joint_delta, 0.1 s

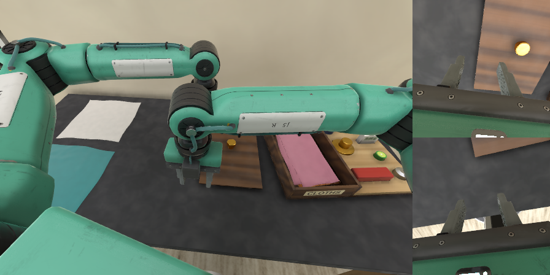R joints 96 -2 -87 111 -84 90 -80, 346 134 122, -1 1 -100, 22 -97 -1, 52. L joints 99 44 -94 111 96 -89 78, 539 182 120, 1 0 -100, 21 -98 0, 54. Torso joints 526. Base. Head 20 46. Camera 131 28 518, 65 24 -72, 34 -94 0

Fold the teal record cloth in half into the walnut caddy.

R500500500499500500500500 B480550500
